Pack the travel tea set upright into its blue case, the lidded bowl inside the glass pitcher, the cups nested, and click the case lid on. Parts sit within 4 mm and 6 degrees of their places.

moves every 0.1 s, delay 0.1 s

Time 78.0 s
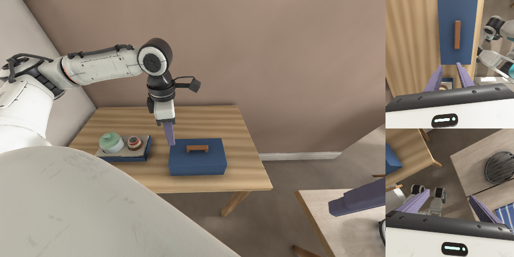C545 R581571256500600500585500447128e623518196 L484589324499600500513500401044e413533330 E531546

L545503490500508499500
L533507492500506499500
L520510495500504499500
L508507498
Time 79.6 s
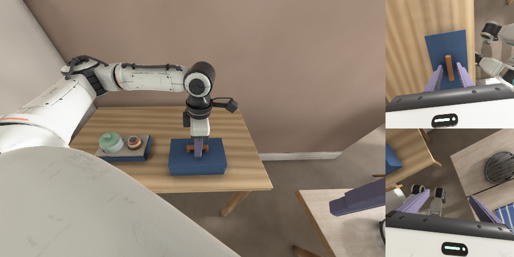C545 R581570256500600500585500447128e623518196 L502599320500600500502500400044e429537335 E531546

L500500500
L500500500500500500460
L500500500500500500460
L500500500500500500460
hold
L500500500500500500473
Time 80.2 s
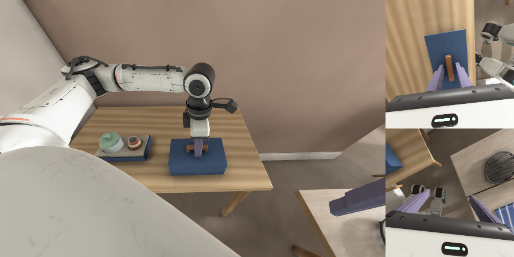C545 R581570256500600500585500447128e623518196 L502599320500600500502500400017e429538335 E531546

hold
hold
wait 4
L499491500
L498480500
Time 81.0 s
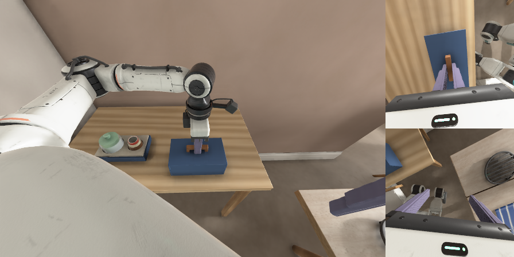C545 R581570256500600500585500447128e623518196 L502599320500600500502500400015e429537335 E531546

L492468501
L485461503
L474461505
L465465506
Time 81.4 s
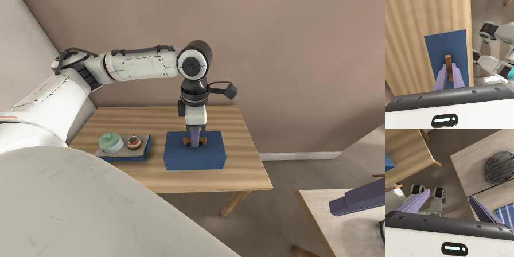C545 R581570256500600500585500447128e623518196 L497584321501600500502500400015e422531333 E531546

L459471508
L455477508e460493482
L453483508e458496478
L451486509e458499474
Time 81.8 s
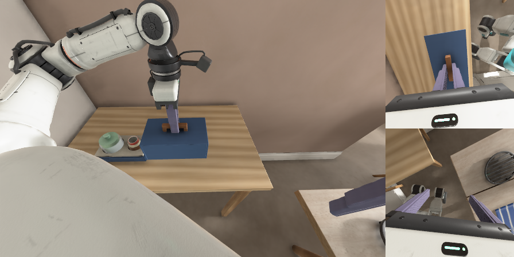C545 R581570256500600500585500447128e623518196 L479573324501600500502500400015e404529325 E531546

L450489509
L450491510500500501500
L450493510
L451494509
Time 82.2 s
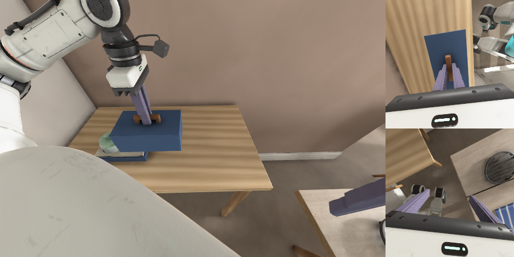C545 R581570256500600500585500447128e623518196 L457568329501600500502500400015e387530311 E531546

L456496508
L461497507
L463499507
L459502508e483500469
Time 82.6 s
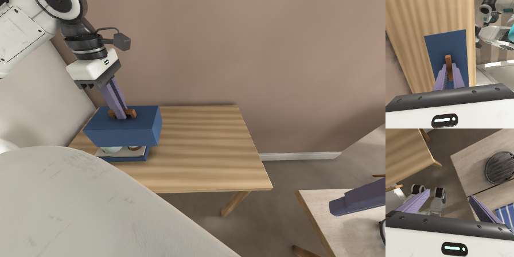C545 R581570256500600500585500447128e623518196 L438566332501600500502500400015e377532298 E531546

L460505508e485498468
L472510505
L485511503
L494506501
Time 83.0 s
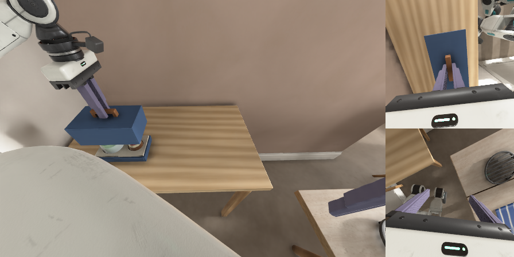C545 R581570256500600500585500447128e623518196 L423570335500600500502500400015e372532288 E531546

hold
hold
hold
L501508500500501500500
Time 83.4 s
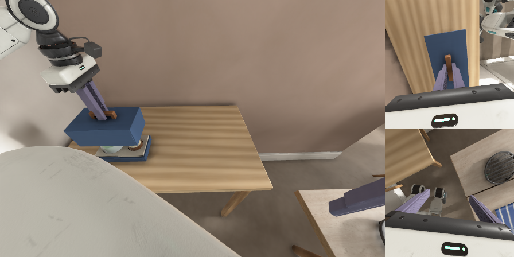C545 R581570256500600500585500447128e623518196 L422571335500600500502500400015e372532287 E531546

L501517500
L500524500
L500528500
L500527499
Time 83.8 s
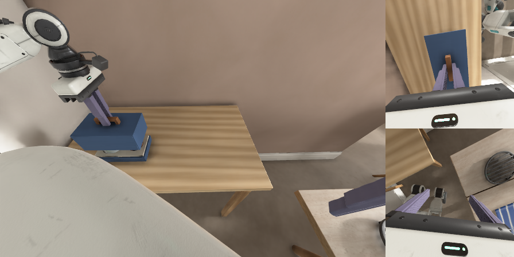C545 R581570256500600500585500447128e623518196 L422581335500600500501500400015e371531284 E531546

L500523499
L501517500
L500510501
L500507500
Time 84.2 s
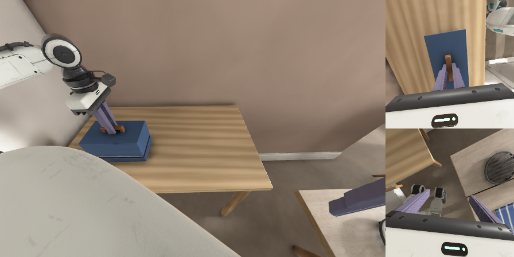C545 R581570256500600500585500447128e623518196 L423589335500600500501500400015e370530282 E531546

L500506500
L500506500
L500507500
L500509500
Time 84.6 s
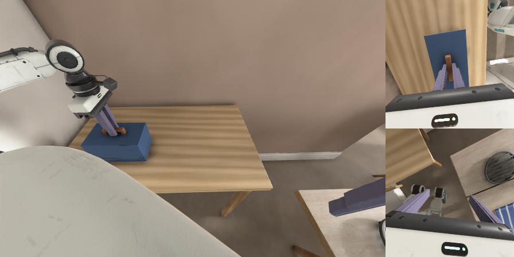C545 R581571257500600500585500447128e623518196 L422591335500600500501500400015e370530282 E531546

L500511500
L500511500
L500511500
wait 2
L500504500
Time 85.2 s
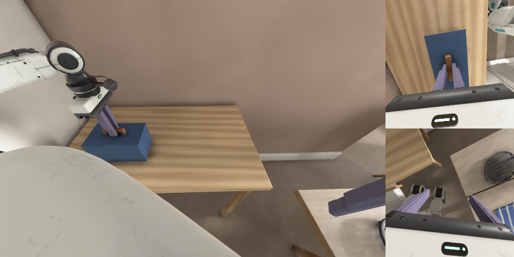C545 R581571257500600500585500447128e622518196 L422592335500600500501500400015e370530282 E531546

L500499500
L500498500
L500497500
hold
hold
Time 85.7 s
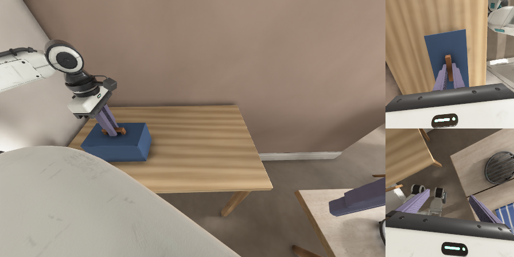C545 R581570256500600500585500447128e623518196 L422591335500600500501500400015e370530281 E531546

L500499500500500500500
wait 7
L500500500500500500525
hold
hold
